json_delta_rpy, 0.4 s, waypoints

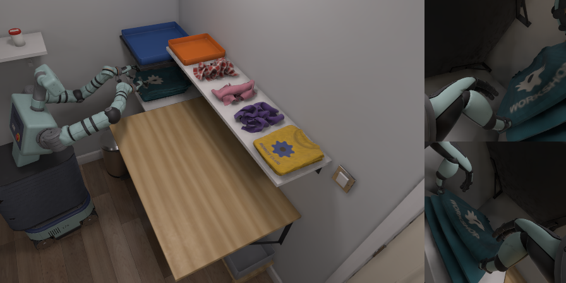R 789 5 96, 51 15 -85, 82 24 53, 50, tips 13 8 105, 18 70 106, 3 71 105. L 817 187 103, 60 6 -80, -79 -7 -61, 50, tips 13 -8 105, 18 -70 106, 4 -71 105. Base. Camera 86 -1537 1330, 46 52 -72, 79 -61 7

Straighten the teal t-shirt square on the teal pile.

{"right": {"position": {"x": 16.3, "y": 19.3, "z": -26.0}, "rotation": {"roll": 0.6, "pitch": -1.9, "yaw": 0.7}, "grip": 0.62, "thumb": {"thumb_x": 0.1, "thumb_y": 0.3, "thumb_z": -0.1}, "index": {"index_x": -0.1, "index_y": -0.6, "index_z": -0.1}, "middle": {"middle_x": 0.0, "middle_y": -1.3, "middle_z": 0.0}}, "left": {"position": {"x": 14.7, "y": 11.2, "z": -29.2}, "rotation": {"roll": 0.9, "pitch": -6.7, "yaw": 5.5}, "thumb": {"thumb_x": 0.1, "thumb_y": -0.5, "thumb_z": -0.1}, "index": {"index_x": -0.1, "index_y": 0.0, "index_z": -0.1}, "middle": {"middle_x": 0.0, "middle_y": 1.3, "middle_z": 0.0}}, "base": {"forward": -0.2, "left": 0.1, "turn_left": 0.0}}
